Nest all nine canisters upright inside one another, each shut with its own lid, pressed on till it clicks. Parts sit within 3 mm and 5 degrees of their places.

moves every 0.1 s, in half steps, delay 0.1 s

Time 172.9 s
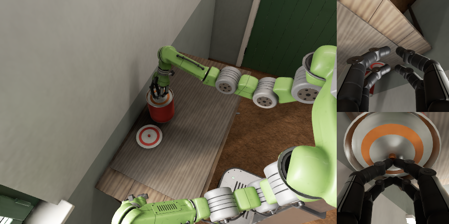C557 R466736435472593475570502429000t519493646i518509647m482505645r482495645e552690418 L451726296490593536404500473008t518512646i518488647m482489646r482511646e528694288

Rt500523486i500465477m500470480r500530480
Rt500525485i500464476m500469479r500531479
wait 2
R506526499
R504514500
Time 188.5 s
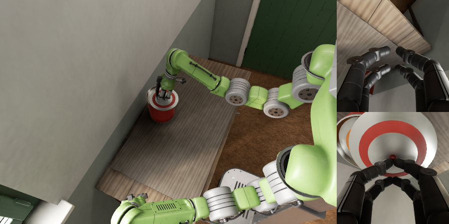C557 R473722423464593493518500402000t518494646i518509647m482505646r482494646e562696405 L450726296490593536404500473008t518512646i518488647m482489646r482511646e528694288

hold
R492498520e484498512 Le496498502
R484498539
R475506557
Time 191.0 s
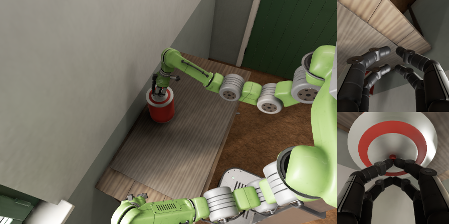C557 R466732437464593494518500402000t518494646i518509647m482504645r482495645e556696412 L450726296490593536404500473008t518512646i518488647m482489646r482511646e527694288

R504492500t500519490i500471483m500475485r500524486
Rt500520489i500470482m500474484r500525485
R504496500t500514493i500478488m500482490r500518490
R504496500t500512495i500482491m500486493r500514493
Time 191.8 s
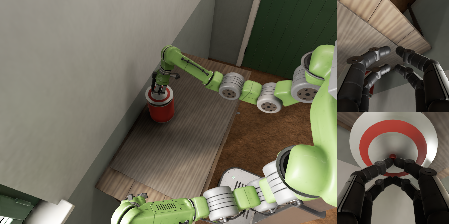C557 R466728437463593494518500402000t519494647i518509647m482505646r482494645e556695412 L450726296490593536404500473008t518512646i518488647m482489646r482511646e528694288

R516466474500498500500
R525474456
R535486436t499513493i500480490m500483491r500516492
R542498423t499515492i500477488m500480489r500520490
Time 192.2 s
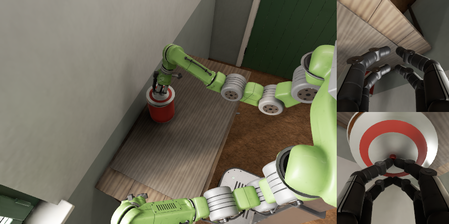C557 R468723432463593493518500402000t519494647i518509647m482505646r482494645e558694409 L450726296490593536404500473008t518512646i518488647m482489646r482511646e528694288

R542506422t499518490i500473485m500477486r500523487
R536508433t500520488i500470482m500474483r500526484
R527508451t500522486i500467479m500471481r500529481
R520506468t500525485i500464476m500468478r500532479
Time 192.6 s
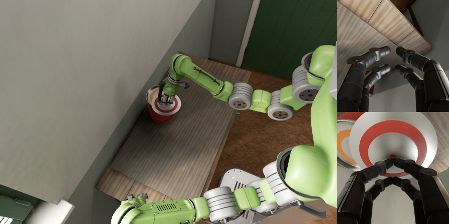C557 R476723415463593494518501402000t519494646i518509647m482504645r482495645e565699401 L450726296490593536404500473008t518512646i518488647m482489646r482511646e528694288

R511504486t500522487i500467479m500471481r500529482
Rt499516492i500475487m500479489r500520489
Rt499511494i500482491m500486493r500514493
hold
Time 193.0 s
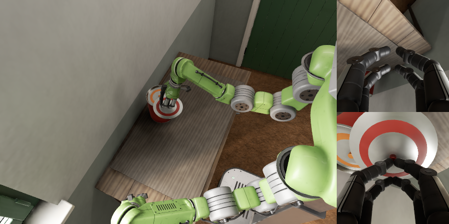C557 R478724412463593493518500402000t519494646i518509647m482505645r482495645e567701399 L450726296490593536404500473008t518512646i518488647m482489646r482511646e528694288

R504498503
R496494515
R487492533
R479490548
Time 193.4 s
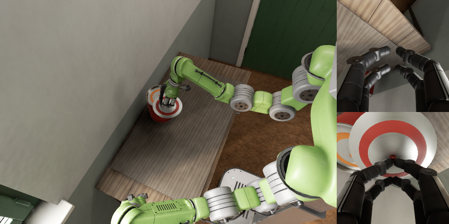C557 R477723414464593493518500402000t518494646i518509647m482505646r482494645e567700399 L450726296490593536404500473008t518512646i518488647m482489646r482511646e528694288

R475488557
R480490550t500513494i500480490m500483491r500516492
R489492532t500515492i500476487m500480489r500520489
R498496514t500514493i500478489m500482490r500518491
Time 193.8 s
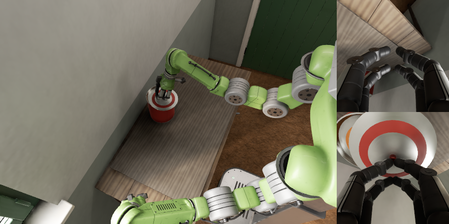C557 R472722425464593493519500402000t518494646i518509647m482505646r482494645e561696405 L450726296490593536404500473008t518512646i518488647m482489646r482511646e528694288

Rt500511494i500482491m500485492r500514493
hold
R503498501
R500498504
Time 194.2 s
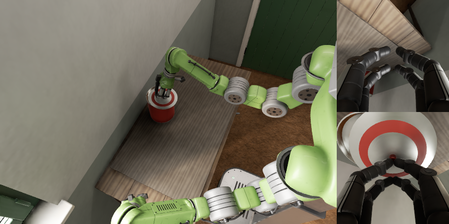C557 R471722425464593493519500402000t519494646i518509647m482505646r482494645e561695406 L450726296490593536404500473008t518512646i518488647m482489646r482511646e528694288

R495498521
R487502537
R480512550
R478524551t500513494i500480490m500483491r500516492
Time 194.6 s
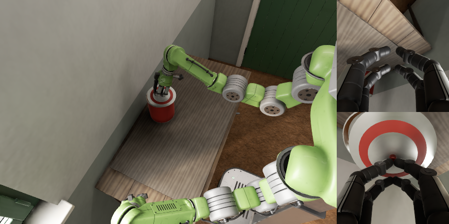C557 R469722430464593493518500402000t519494646i518509647m482505646r482494645e559694408 L450726296490593536404500473008t518512646i518488647m482489646r482511646e528694288

R485530538t500515492i500477487m500480489r500520489
R495530521t500518491i500473485m500477487r500523487
R501526506t499520489i500470482m500474484r500526484
R504518500t499514493i500478488m500481490r500518490
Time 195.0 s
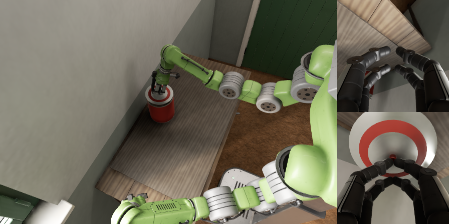C557 R465729437464593493519500402000t519494646i518509647m482505645r482494645e556693412 L450726296490593536404500473008t518512646i518488647m482489646r482511646e528694288

R504516498t499511494i500482491m500486492r500514493
R504518498
R504520500
R504520500
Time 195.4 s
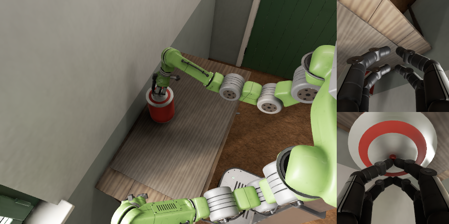C557 R466732437464593493519500402000t518494646i518509647m482505645r482494645e557696412 L450726296490593536404500473008t518512646i518488647m482489646r482511646e528694288

R505526502t500513494i500480490m500483492r500516492
R507534501t500515492i500477487m500480489r500520489
Rt500518491i500473485m500477487r500523487
R505534502t500520489i500470482m500473484r500526484
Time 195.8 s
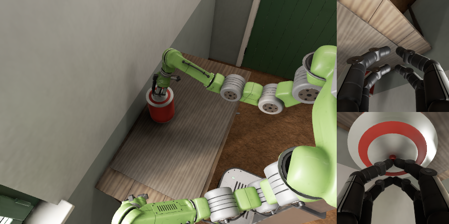C557 R466732437462592494518501402000t518493646i518509647m482505645r482494645e557697412 L451726296490593536404500473008t518512646i518488647m482489646r482511646e528694288

Rt501522488i500467480m500471481r500529482
Rt501524485i500464476m500468478r500532478
R504532500
R504522500r500531479
R503510501
R503502501
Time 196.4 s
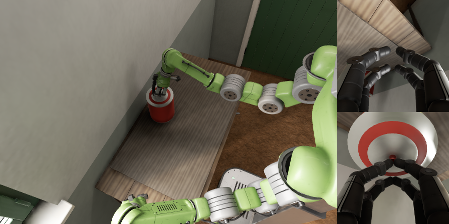C557 R466732437463593494518501402000t518494646i518509647m482504645r482495645e557696412 L450726296490593536404500473008t518512646i518488647m482489646r482511646e527694288

R503494501
hold
hold
Rt499519490i500471483m500475485r500524485
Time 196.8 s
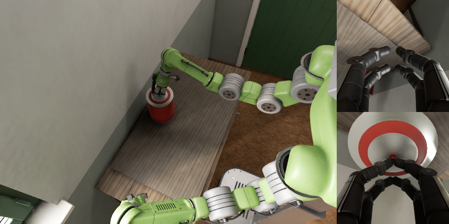C557 R465732437464593493519500402000t519494646i518509647m482504645r482495645e557696412 L450726296490593536404500473008t518512646i518488647m482489646r482511646e528694288

Rt499513495i500480490m500484492r500516492
R504496500t499511495i500482491m500486493r500514493
R503486501
R503476501
